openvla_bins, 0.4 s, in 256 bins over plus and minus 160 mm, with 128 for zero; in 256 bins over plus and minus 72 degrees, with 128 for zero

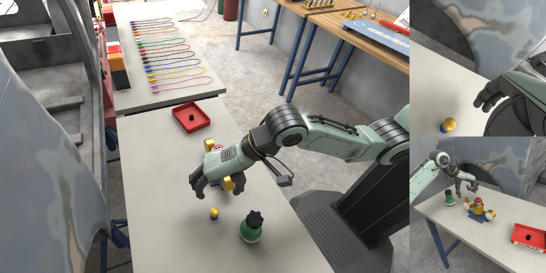R 37 148 608, -3 68 73, -100 0 -4, 78, tips 20 6 149, 30 102 150, 8 105 150, -13 48 80. Camera 642, 0 -69 -73

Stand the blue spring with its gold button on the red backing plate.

127 153 131 128 127 128 105 128 138 128 128 120 128 128 117 128 128 128 128
